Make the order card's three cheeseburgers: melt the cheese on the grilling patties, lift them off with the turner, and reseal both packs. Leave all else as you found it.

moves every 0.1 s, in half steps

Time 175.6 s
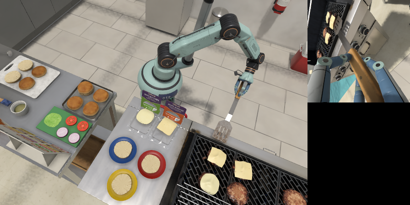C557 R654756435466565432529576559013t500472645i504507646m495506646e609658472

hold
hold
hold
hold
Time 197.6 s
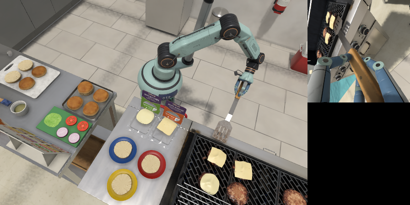C557 R654756435466565432529576559013t500472645i504507646m495506646e609658472

hold
hold
hold
hold
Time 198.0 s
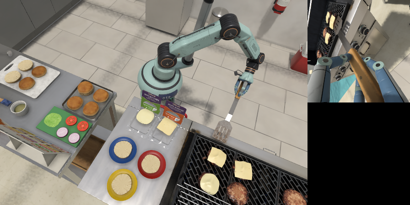C557 R654756435466565432529576559013t500472645i504507646m495506646e609658472

hold
hold
hold
hold
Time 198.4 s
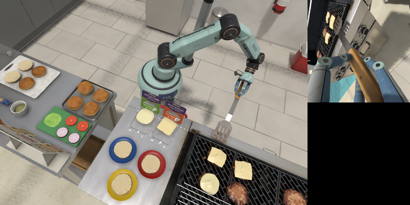C557 R654756435466565432529576559013t500472645i504507646m495506646e609658472

hold
hold
hold
hold
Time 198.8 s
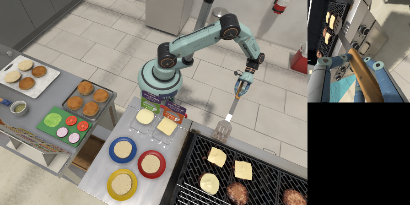C557 R654756435466565432529576559013t500472645i504507646m495506646e609658472

hold
hold
hold
hold
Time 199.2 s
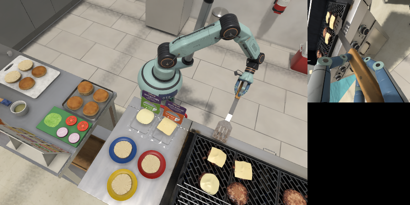C557 R654756435466565432529576559013t500472645i504507646m495506646e609658472

hold
hold
hold
hold
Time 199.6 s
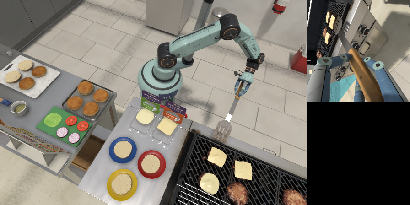C557 R654756435466565432529576559013t500472645i504507646m495506646e609658472

hold
hold
hold
hold
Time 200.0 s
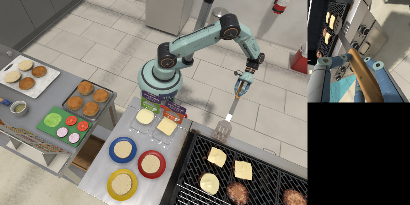C557 R654756435466565432529576559013t500472645i504507646m495506646e609658472

hold
hold
hold
hold
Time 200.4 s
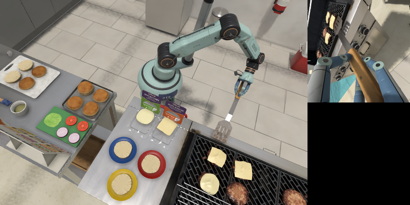C557 R654756435466565432529576559013t500472645i504507646m495506646e609658472

hold
hold
hold
hold
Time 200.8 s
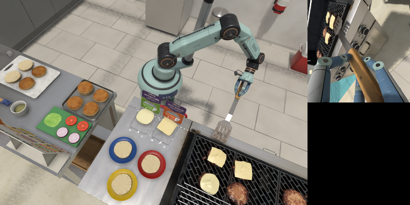C557 R654756435466565432529576559013t500472645i504507646m495506646e609658472

hold
hold
hold
hold
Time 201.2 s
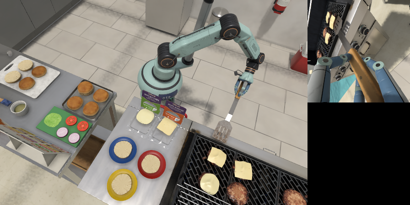C557 R654756435466565432529576559013t500472645i504507646m495506646e609658472

hold
hold
hold
hold
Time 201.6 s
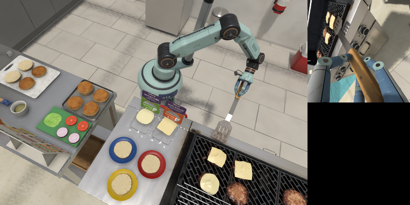C557 R654756435466565432529576559013t500472645i504507646m495506646e609658472

hold
hold
hold
hold
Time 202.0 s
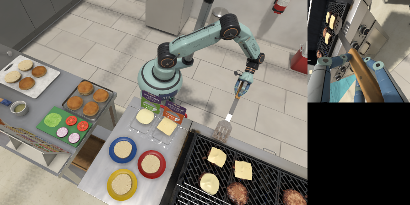C557 R654756435466565432529576559013t500472645i504507646m495506646e609658472

hold
hold
hold
hold
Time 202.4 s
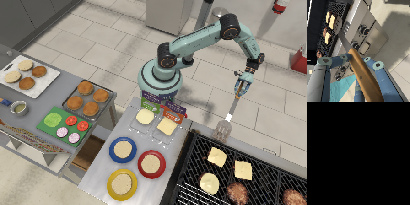C557 R654756435466565432529576559013t500472645i504507646m495506646e609658472

hold
hold
hold
hold
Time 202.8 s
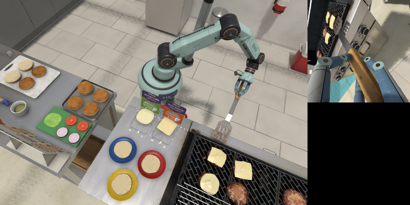C557 R654756435466565432529576559013t500472645i504507646m495506646e609658472

hold
hold
hold
hold
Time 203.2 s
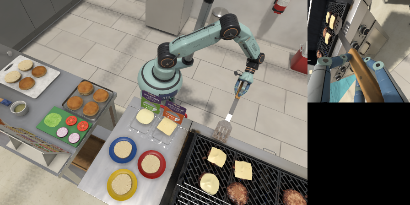C557 R654756435466565432529576559013t500472645i504507646m495506646e609658472

hold
hold
hold
hold
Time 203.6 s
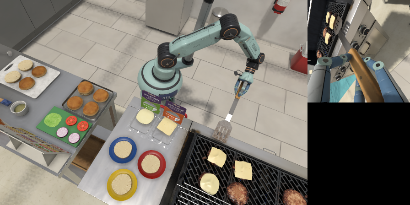C557 R654756435466565432529576559013t500472645i504507646m495506646e609658472

hold
hold
hold
hold
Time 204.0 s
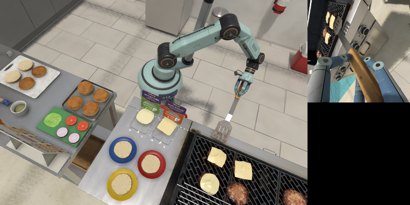C557 R654756435466565432529576559013t500472645i504507646m495506646e609658472

hold
hold
hold
hold
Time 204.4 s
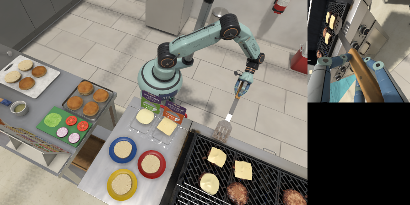C557 R654756435466565432529576559013t500472645i504507646m495506646e609658472

hold
hold
hold
hold
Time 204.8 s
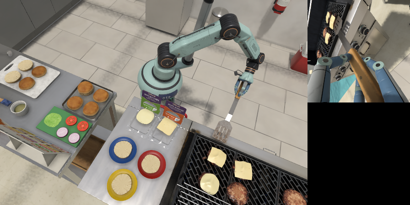C557 R654756435466565432529576559013t500472645i504507646m495506646e609658472

hold
hold
hold
hold
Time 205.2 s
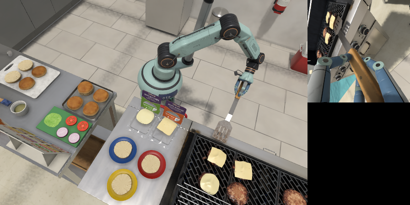C557 R654756435466565432529576559013t500472645i504507646m495506646e609658472

hold
hold
hold
hold
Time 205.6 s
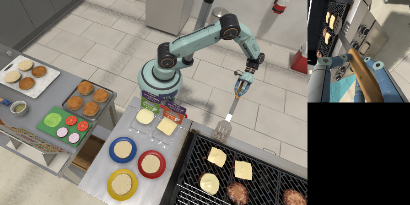C557 R654756435466565432529576559013t500472645i504507646m495506646e609658472

hold
hold
hold
hold
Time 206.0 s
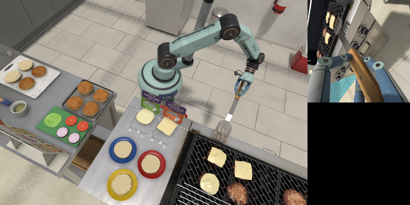C557 R654756435466565432529576559013t500472645i504507646m495506646e609658472

hold
hold
hold
hold
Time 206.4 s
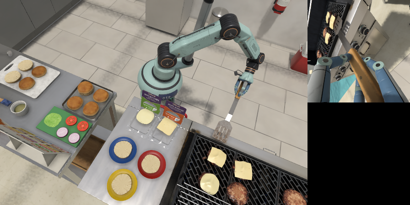C557 R654756435466565432529576559013t500472645i504507646m495506646e609658472

hold
hold
hold
hold
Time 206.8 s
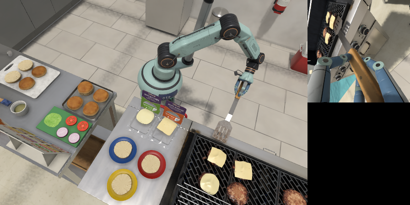C557 R654756435466565432529576559013t500472645i504507646m495506646e609658472

hold
hold
hold
hold
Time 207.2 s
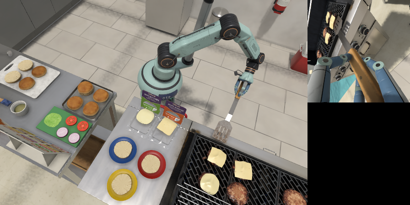C557 R654756435466565432529576559013t500472645i504507646m495506646e609658472

hold
hold
hold
hold
